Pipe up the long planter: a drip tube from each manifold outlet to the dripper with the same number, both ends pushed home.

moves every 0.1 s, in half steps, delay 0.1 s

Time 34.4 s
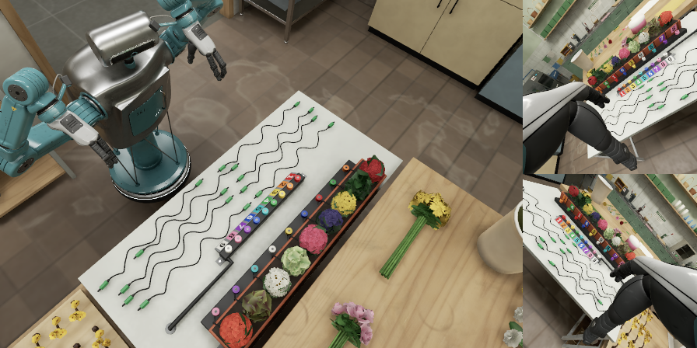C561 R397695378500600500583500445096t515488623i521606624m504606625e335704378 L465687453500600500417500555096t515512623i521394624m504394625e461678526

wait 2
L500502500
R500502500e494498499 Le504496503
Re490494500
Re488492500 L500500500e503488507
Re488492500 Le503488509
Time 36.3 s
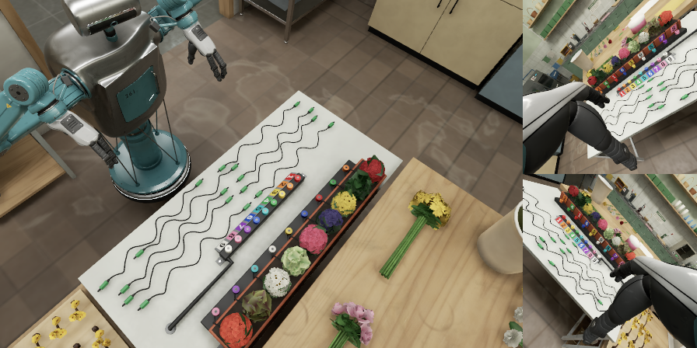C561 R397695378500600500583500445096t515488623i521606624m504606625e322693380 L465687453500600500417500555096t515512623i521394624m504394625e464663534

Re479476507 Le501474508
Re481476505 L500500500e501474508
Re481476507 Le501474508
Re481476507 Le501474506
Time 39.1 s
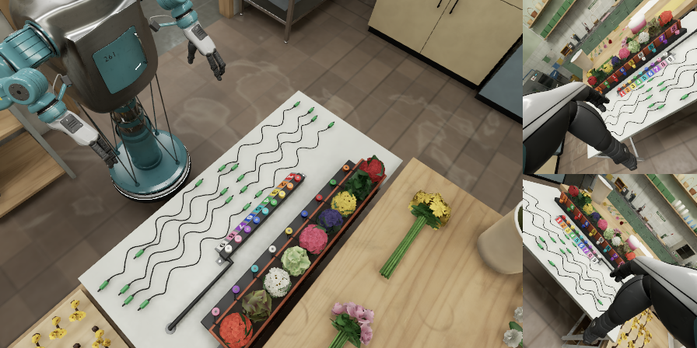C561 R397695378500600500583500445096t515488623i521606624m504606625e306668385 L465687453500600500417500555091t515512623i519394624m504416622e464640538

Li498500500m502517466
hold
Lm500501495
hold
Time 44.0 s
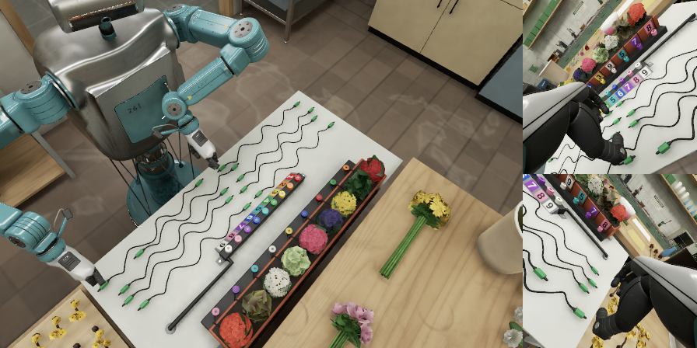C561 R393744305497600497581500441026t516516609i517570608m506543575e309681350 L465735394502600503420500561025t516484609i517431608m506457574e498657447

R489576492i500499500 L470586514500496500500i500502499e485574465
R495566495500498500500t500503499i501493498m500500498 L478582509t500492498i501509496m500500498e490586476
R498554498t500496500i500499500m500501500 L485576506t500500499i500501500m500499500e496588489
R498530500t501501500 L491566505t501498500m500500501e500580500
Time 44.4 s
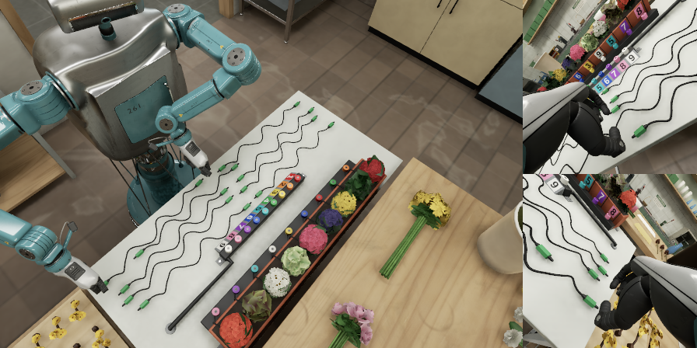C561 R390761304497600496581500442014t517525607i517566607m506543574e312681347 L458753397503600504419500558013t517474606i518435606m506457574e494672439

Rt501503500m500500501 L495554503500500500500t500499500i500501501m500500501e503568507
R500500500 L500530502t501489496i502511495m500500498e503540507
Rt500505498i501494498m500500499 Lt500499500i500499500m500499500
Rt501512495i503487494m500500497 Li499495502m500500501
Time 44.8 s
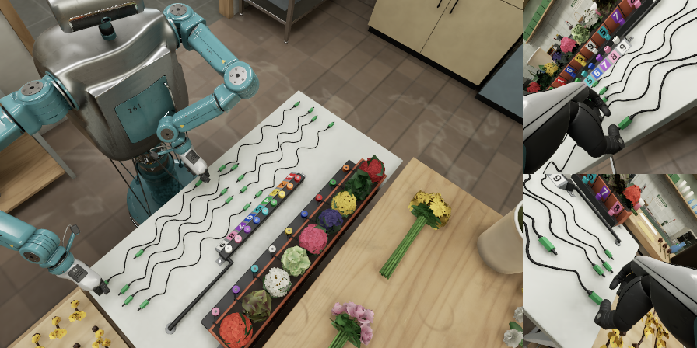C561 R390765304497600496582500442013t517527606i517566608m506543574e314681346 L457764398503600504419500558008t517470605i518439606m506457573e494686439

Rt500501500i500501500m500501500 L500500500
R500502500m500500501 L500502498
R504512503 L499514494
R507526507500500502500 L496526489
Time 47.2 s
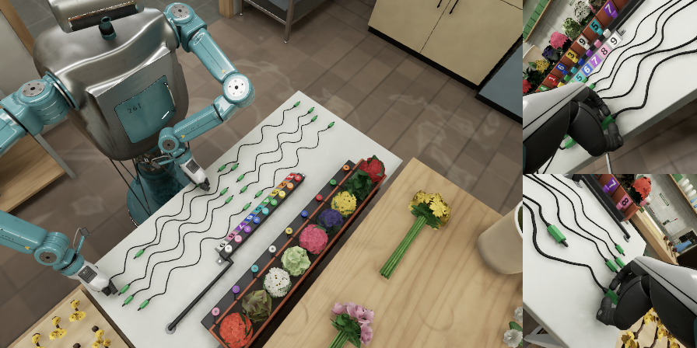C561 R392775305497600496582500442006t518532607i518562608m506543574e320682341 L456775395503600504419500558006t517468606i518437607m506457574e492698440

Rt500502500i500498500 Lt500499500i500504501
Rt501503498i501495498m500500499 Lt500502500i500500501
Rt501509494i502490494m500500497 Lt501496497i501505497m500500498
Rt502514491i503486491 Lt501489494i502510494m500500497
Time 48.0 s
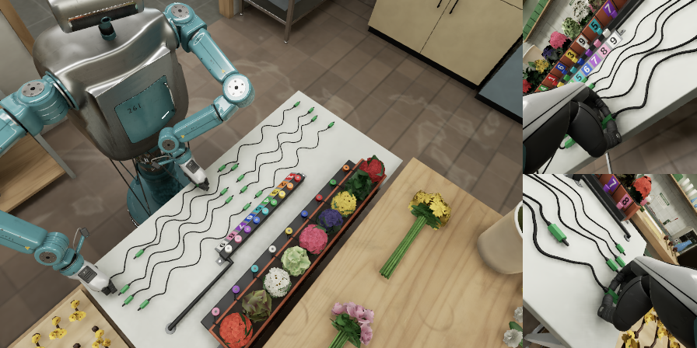C561 R391775305496600496582501442001t518535605i519558606m506544570e320682341 L456775395503600504419500558001t518465604i519441606m506457571e492698440

R500490498m500500497 L500490500m500500497
R500478500 L500480500m500500497
R500472500m500500497 L500472500
R500470500 L500470500m500500497
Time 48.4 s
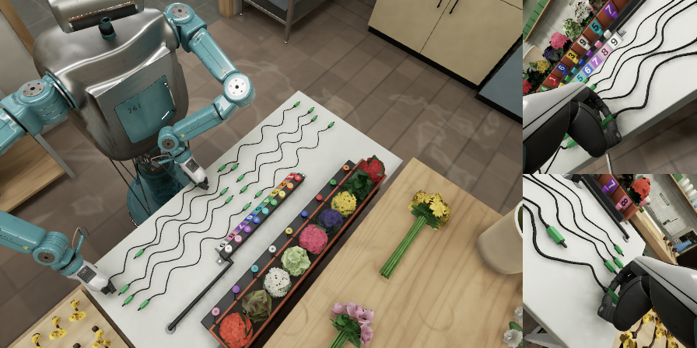C561 R391773305496600496582500442001t519535606i519558607m506544566e319681342 L456773395503600505419500558001t518465605i518442607m506457567e493697440

R500472500 L502472500
R500476500m500501498 L502476500
R500486500 L500486500t501486492m500499498
L500494500
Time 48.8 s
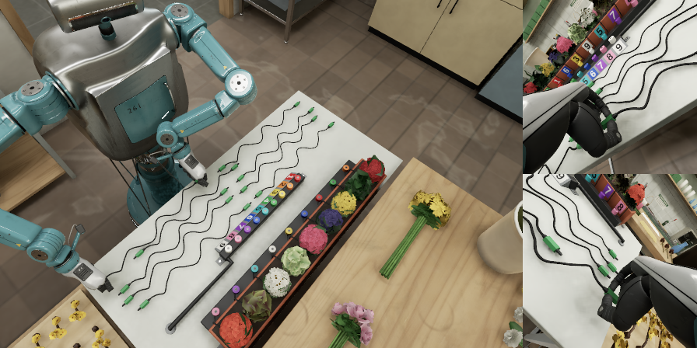C561 R391767305496600496582500442001t519535606i519558607m506544564e316681344 L456767395503600504419500558001t518465605i518442607m506457564e494694441

hold
hold
R509480497501504496500 L505482495498500502500e508484503
R519460495502508490500 L514460490493500505500e519470511
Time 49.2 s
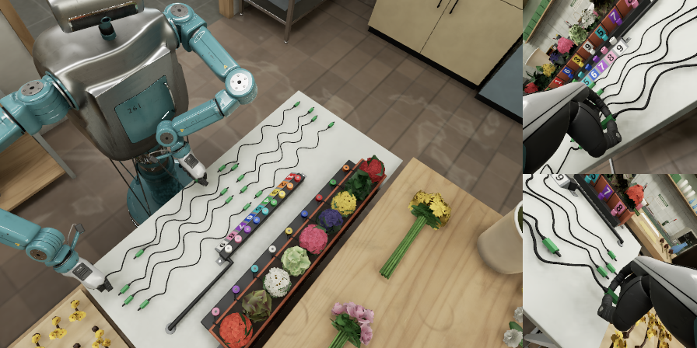C561 R391766305496600496582500442001t519535606i519558607m506545563e315681345 L456766395503600505419500558001t518465605i518442607m506456563e494693441

R532436491502514484500 L523436483488500510500e533458525
R544420489503518478500 L532420477484500514500e543452539
R553418486506522475500 L543414468477500517500e547456552
R557428485506524473500 L552420464473500520500e549464564
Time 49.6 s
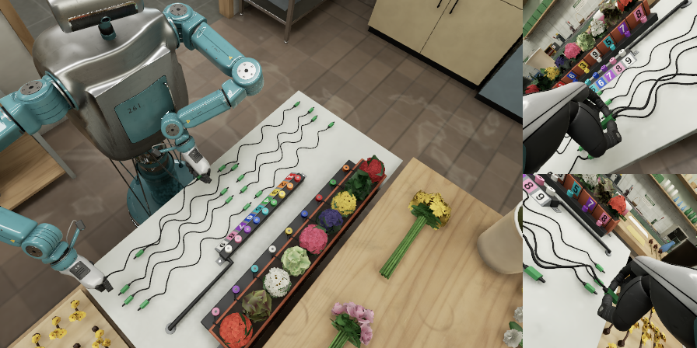C561 R398754303507600497575493435001t519535606i519558607m506545563e314680346 L460754391496600496419499558001t518465605i518442607m506456563e500685446

R561442483505524470500 L557438458470500522500
R561454483505524468500 L559454457470500524500
R561466483505524468500 L561468457470500524500
R561476485507526471500 L561478457468498523500e525516561
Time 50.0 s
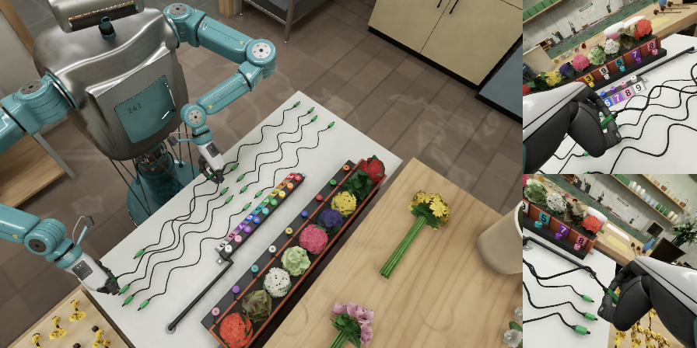C561 R412740300528596498560481422001t519535606i519558607m506545563e317679343 L471740382481595476419498558001t518465605i518442607m506456563e510681460

R561484485507526471500 L559486457468498523500
R559488485505526468500 L559490457468500523500
R559492485505526468500 L559494457468500523500
R561492485507526469500 L559494457468500523500
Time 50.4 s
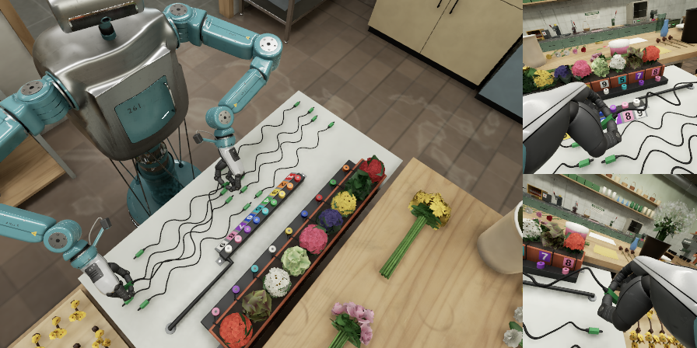C561 R425736296548588495539474412001t519535606i519558607m506545563e326678338 L483735372465583456419497558001t518465605i518442607m506456563e514685471

R563494485507526469500 L557494456468500523500e500530516
R561494485505526468500 L557494456468500523500
R561494485505526470500 L557494456468500521500
R561494485507526471500 L557494456470498524500
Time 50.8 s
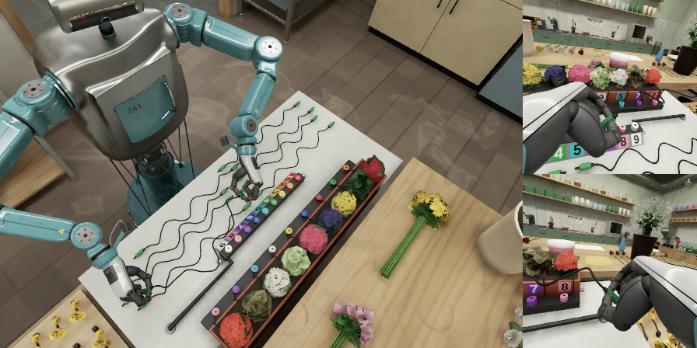C561 R439734293565575488516471405001t519535606i519558607m506545563e337681333 L495733361452563439420497559001t518465605i518442607m506456563e514692476

R563494485507526469500 L555494456470498524500
R563494487505526468500 L553494458470500522500
R563492487505524470500e565546498 L544496464475500516500
R565492488505524470500e566556504 L533496473480498513500
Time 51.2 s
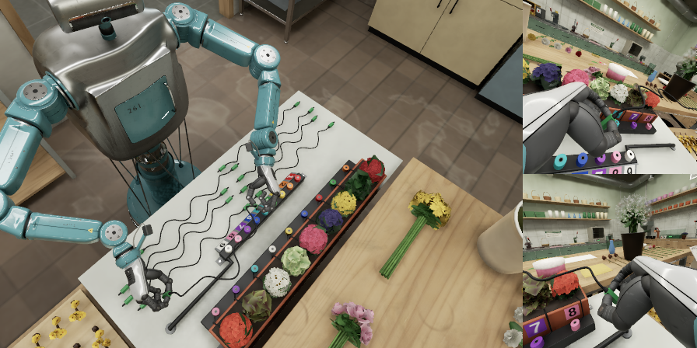C561 R453732289577560478491475404001t519535606i519558607m506545563e351687330 L507731352444540428420496560001t518465605i518442607m506456563e512697472

R563496485505526470500e571560511 L517498484489498508500
R565494488505526470500e574562518 L507500495
R565494488505526468500e577562526
R563498487505526468500e584562535 L500500500
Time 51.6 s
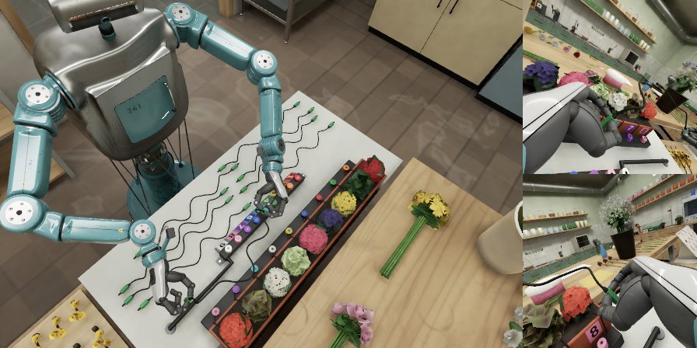C561 R467730286583544465469483406001t519535606i519558607m506545563e366700332 L511730348442530424420496560001t518465605i518442607m506456563e510698468

R563510487505524470500e588562546
R556528488506522475500e589560554
R539550494503516482500e569554553
R521564497502508490500e547552552
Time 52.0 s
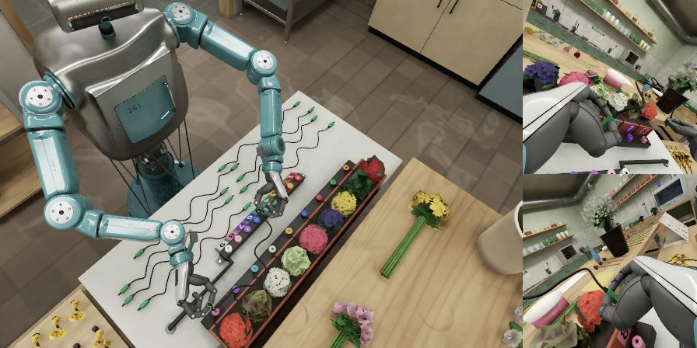C561 R480732283583528452451496413001t519535606i519558607m506545563e384713342 L511730348442530424420496560001t518465605i518442607m506456563e510699468

R508570499e530554553
R502568500e524552556
R500560500498500500500e524546554
R498550500e527536551
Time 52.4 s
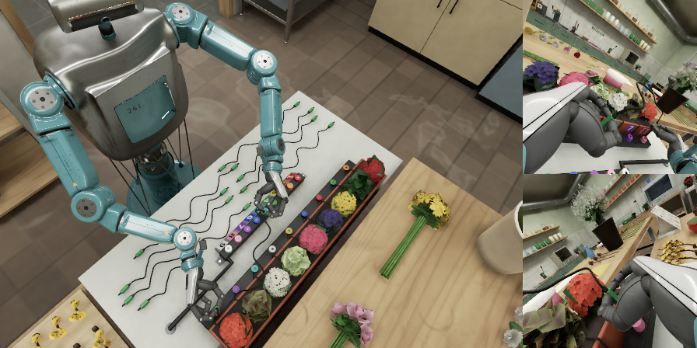C561 R483746282582525449448499415001t519535606i519558607m506545563e392724353 L511730348442530424420496560001t518465605i518442607m506456563e510699468

R498532500e517520533
hold
R500500500
hold
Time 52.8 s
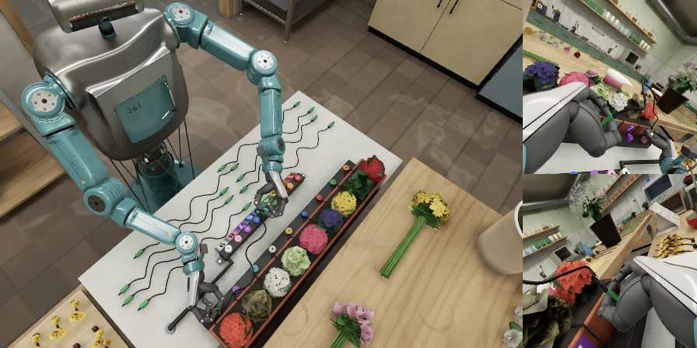C561 R483753282582524449448498415001t519535606i519558607m506545563e395729360 L511730348442530424420496560001t518465605i518442607m506456563e510699468

hold
hold
R500504500e505504509
R500510500500502502500e511508518
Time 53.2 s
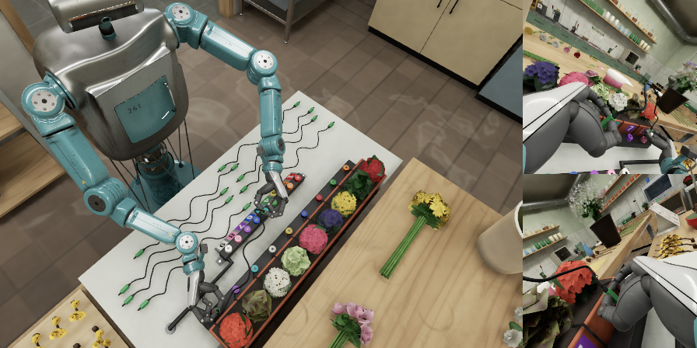C561 R483753282582524449448498415001t519535606i519558607m506545563e395728360 L511730348442530424420496560001t518465605i518442607m506456563e510699468

R500514502e515508523
R498514502e513508522
R496514501502500502500e506508515
R493514503503500505500
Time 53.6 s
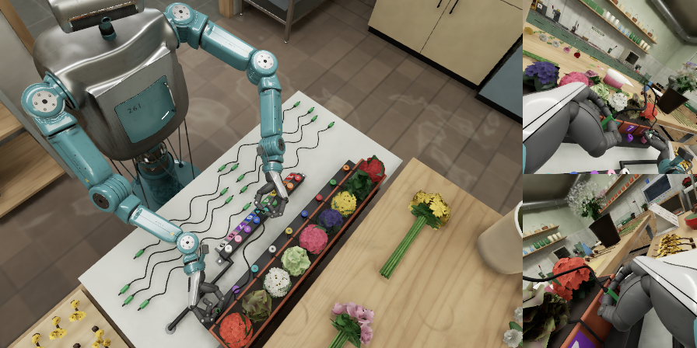C561 R483755282582525448447498415001t519535606i519558607m506545563e398730364 L512730348442530424420496560001t518465605i518442607m506456563e510699468

R491514505505502507500
R489518506507502509500t500515491
R491522507505500509500
R491526505505500507500
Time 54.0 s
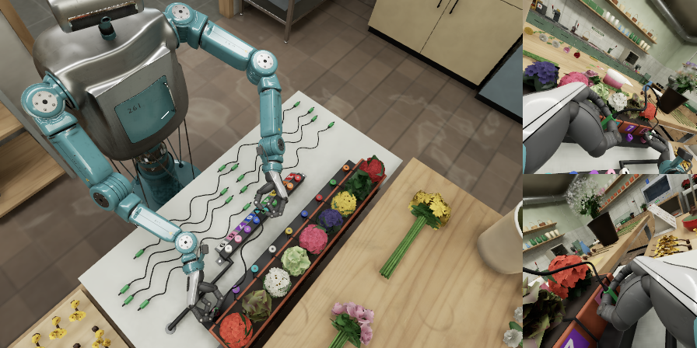C561 R482757283580530448447498416001t520535605i519558607m506545563e397732366 L511730348442530424420497560001t518465605i518442607m506456563e510699468

Rt498514492
Rt499513493
hold
hold
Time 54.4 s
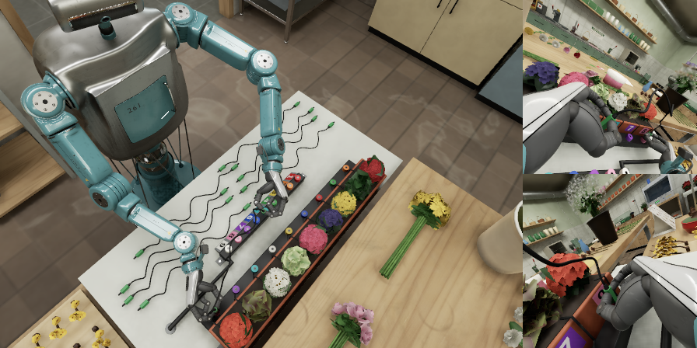C561 R481757283580532449447498415000t521536605i519558607m506545563e396732366 L511730348442530424420497560001t518465605i518442607m506456563e510699468

hold
hold
hold
hold
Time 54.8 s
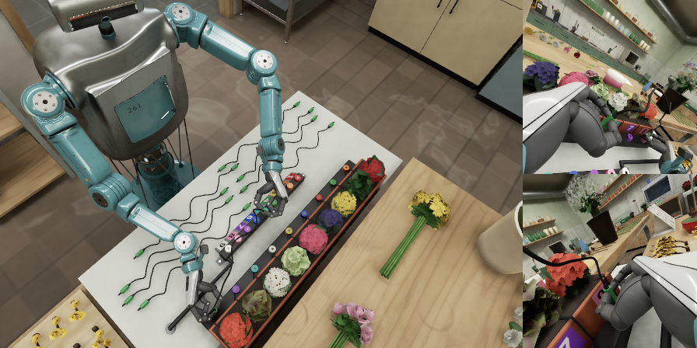C561 R481757283580532449447498415000t522536605i519558607m506545563e396732366 L511730348442530424420497560001t518465605i518442607m506456563e510699468

hold
R497510504
R498496502
R500484500
R500472500498500500500
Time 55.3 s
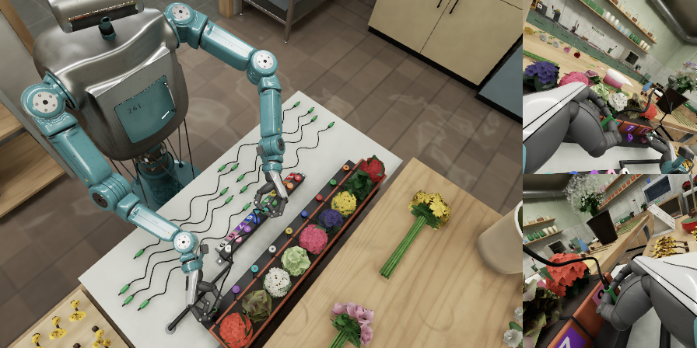C561 R481757283579533449447498415000t521536605i518558607m506545563e396733366 L511730348442530424420496560001t518465605i518442607m506456563e510699468

R502470500491500503500
R504480501487500506500
R506498501487500504500
R504512501490500502500
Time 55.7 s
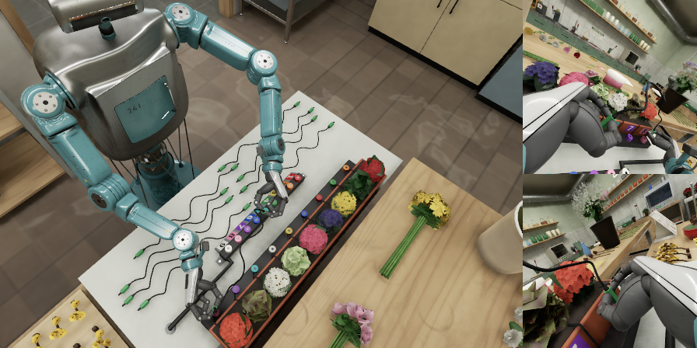C561 R481752283579532447447492416000t520536605i518558607m506545563e395733366 L511730348442530424420497560001t518465605i518442607m506456563e510699468

R500512500
hold
R500502500
hold
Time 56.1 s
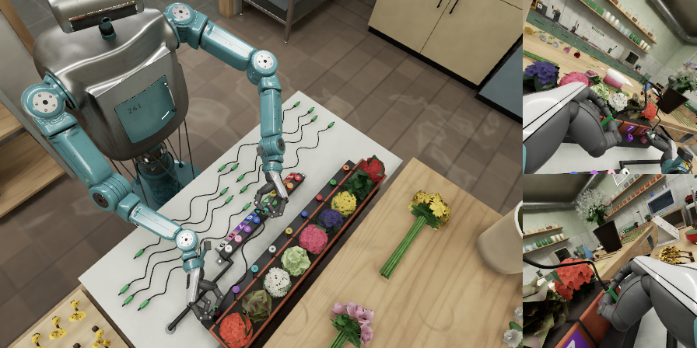C561 R482753283578531446447488416000t520536605i518558607m506545563e396732366 L511730348442530424420496560001t518465605i518442607m506456563e510699468

hold
hold
R500500500500500502500
hold
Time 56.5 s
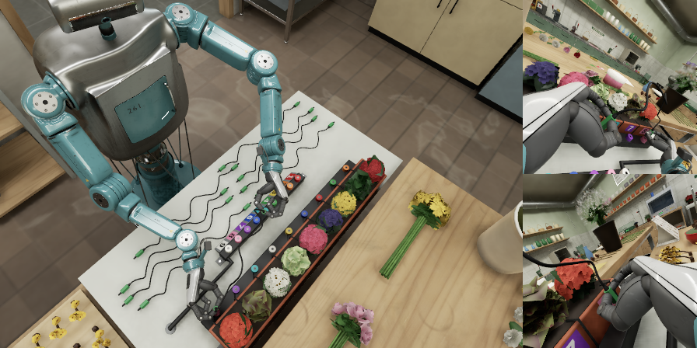C561 R482754283578531446447488416000t520536605i518558607m506545563e396732366 L511730348442530424420496560001t518465605i518442607m506456563e510699468

hold
R500502500501500496500
R500504498502498490500
R500506498502498488500
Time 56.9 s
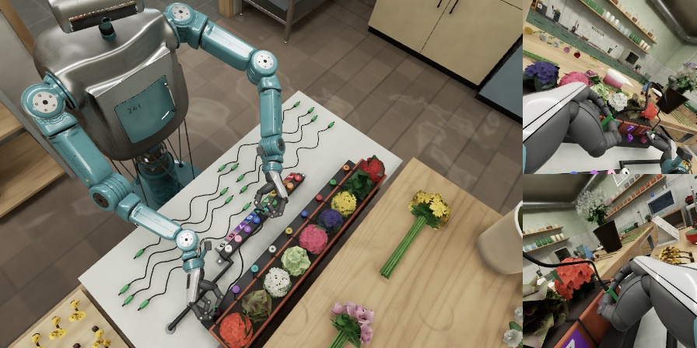C561 R482754283578531446447488416000t520536605i518558607m506545563e397732366 L511730348442530424420496560001t518465605i518442607m506456563e510699468

R500506498502498488500
R502506498501500492500
R500506500501500496500t501514493
R500508500
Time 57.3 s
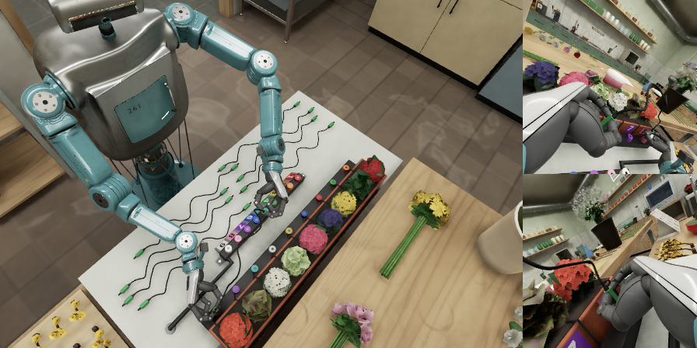C561 R482755283581525447447493415000t520536605i518558607m506545563e397732365 L511730348442530424420496560001t518465605i518442607m506456563e510699468

R500514500e509500509
R500514500502500502500e510500512
R498512502503500507500
R495514503505502509500
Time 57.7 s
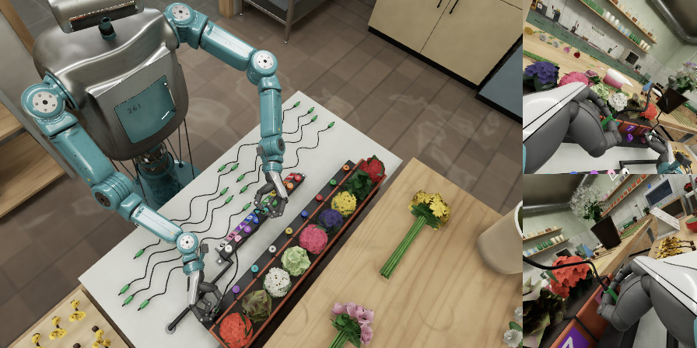C561 R482757283581525447447494415000t520536605i518558607m506545563e398732367 L511730348442530424420496560001t518465605i518442607m506456563e510699468

R495518503507502509500
R495520503505502507500
R497524504505500507500
R497522504
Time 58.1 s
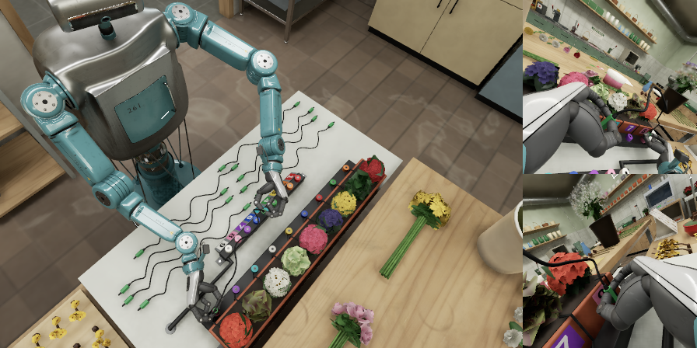C561 R481758283579531447447493416000t521536605i518558607m506545563e398732367 L511730348442530424420497560001t518465605i518442607m506456563e510699468

hold
hold
hold
hold
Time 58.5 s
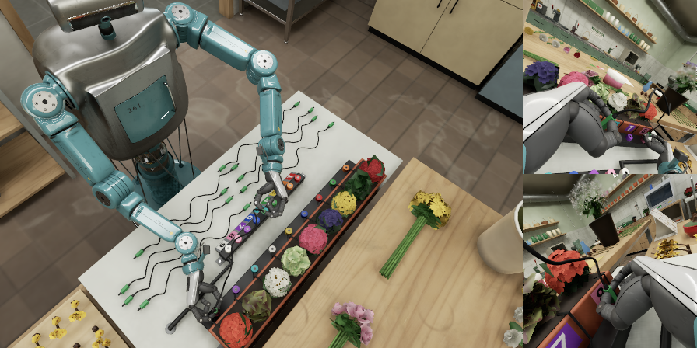C561 R481759283579532448447493415000t522536605i518558607m506545563e398732367 L511730348442530424420497560001t518465605i518442607m506456563e510699468

hold
R500512502t500508496i502491495
R500506500t500501499i500498499
R500506500500500500500t500499500i500501500
R500504500t500499500
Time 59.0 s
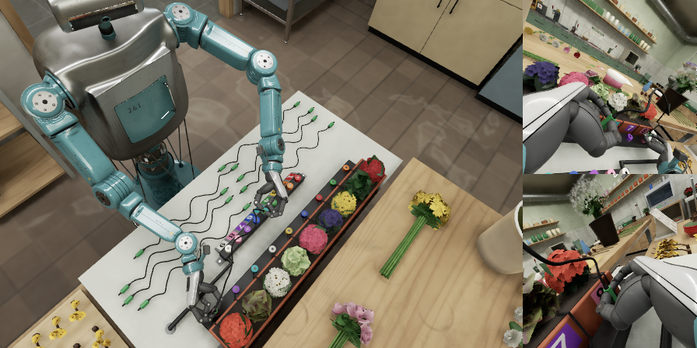C561 R481759283579533448447493415001t522536605i519559607m506545563e398732367 L511730348442530424420496560001t518465605i518442607m506456563e510699468

R498494502502500498500t500498500i500502500
R496482501507502497500t500497501i500502500
R496474501509502495500t499497501i499502500
R498474502509500495500t499498500
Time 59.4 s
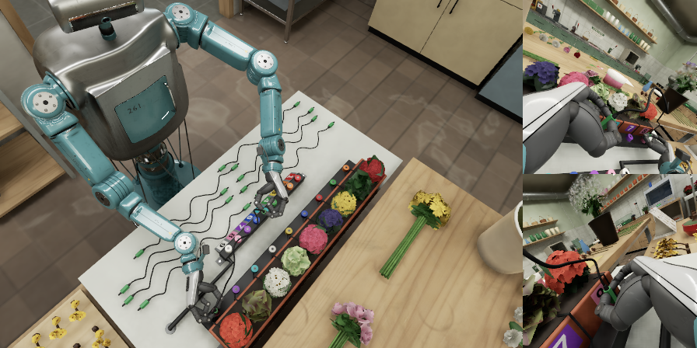C561 R481757283579533448447495415005t522533605i518561608m506545563e397733368 L511730348442530424420496560001t518465605i518442607m506456563e510699468

R498486500t498499500i499502500m500499504
Rt498499500i500501500m500499506
Rt497499501i500501500m500500507
Rm500500506
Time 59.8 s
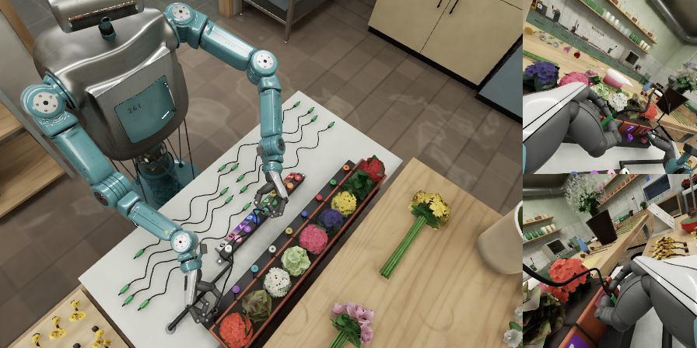C561 R480754283580534450447500415007t520531606i518563608m506544566e396734368 L511730348442530424420496560001t518465605i518442607m506456563e510699468

Rt498503500i500497500m500500506
R498498498500500498500t499505500i501495500
R498498498498500498500
R498498498498500498500i501495500
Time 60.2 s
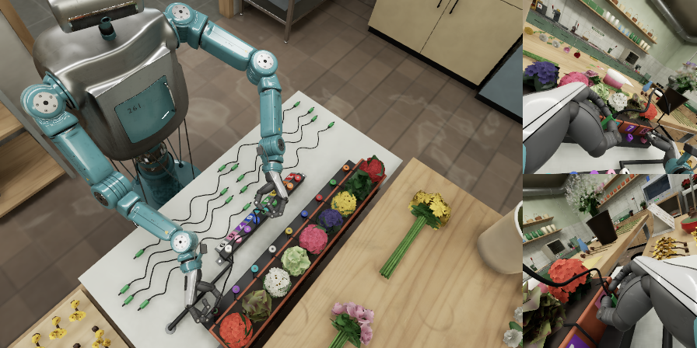C561 R480754283580533450447500415005t518533606i518561608m506543573e396734368 L511730348442530424420496560001t518465605i518442607m506456563e510699468

Ri500495500
Rt500501500i500495500
R500502500t500502500i500495500
R502506502t500503500i501496500
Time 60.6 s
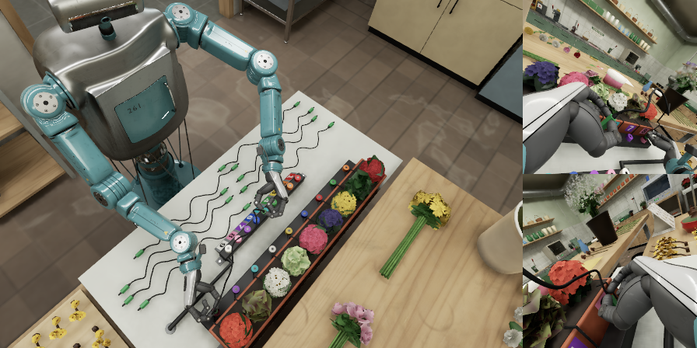C561 R480754282580532450447500415000t518536607i519555608m506544574e396734368 L511730348442530424420496560001t518465605i518442607m506456563e510699468

R501512504t500503498i501496498
R501520504t501514492i503486491m500500498
R499528504t503523484i505478482m500500497
R498532502t503525482i506476480m500500497
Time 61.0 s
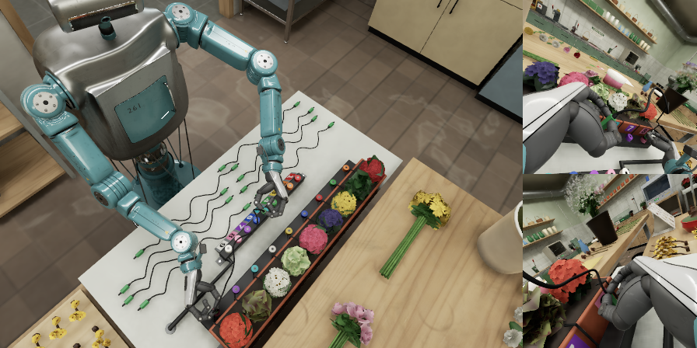C561 R481754283580531449447500415000t519537606i519554609m506544574e396733368 L511730348442530424420497560001t518465605i518442607m506456563e510699468

R496538501m500500497
R493540503m500500497
R493542505m500500497
Rm500500497
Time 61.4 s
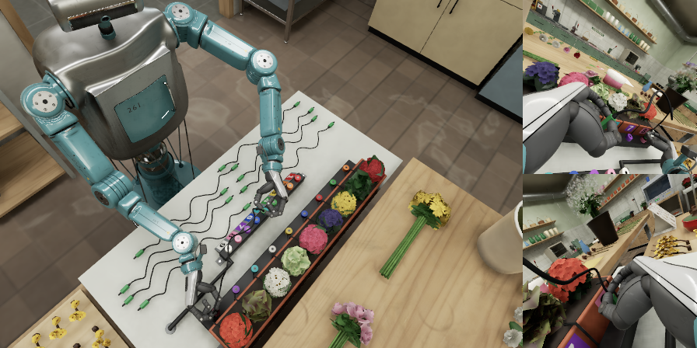C561 R481755282581530449447499415000t519538605i519553608m507544570e397733368 L511730348442530424420497560001t518465605i518442607m506456563e510699468

hold
R493534503m500500497
hold
R495532503m500500497
